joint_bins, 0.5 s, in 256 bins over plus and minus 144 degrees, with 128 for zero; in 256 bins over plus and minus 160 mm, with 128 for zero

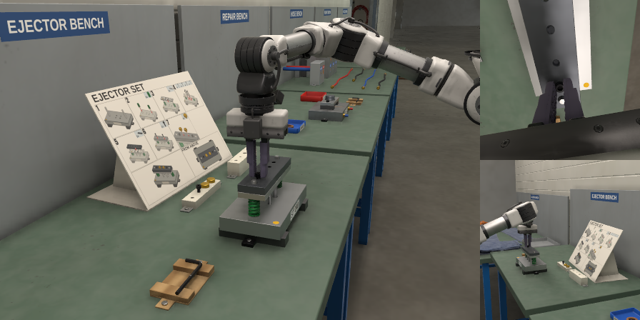R joints -8 112 -95 85 -67 87 164, 587 444 135, -1 -1 -100, -95 -30 1, 12. Torso joints 613. Base. Camera 158 1130 435, 54 -78 -32, -83 -56 -2

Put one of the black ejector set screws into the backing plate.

128 128 128 128 128 128 128 63 128 128 128 128
